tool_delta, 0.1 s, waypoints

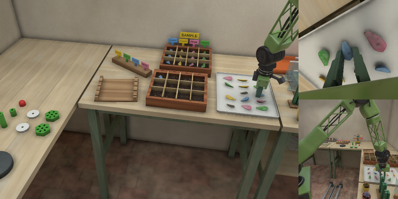R 534 827 1146, 4 99 11, -35 12 -93, 21. Base. Camera 831, 0 60 80, 100 -1 0

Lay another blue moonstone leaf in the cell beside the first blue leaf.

R490498456500500500499 B500500500
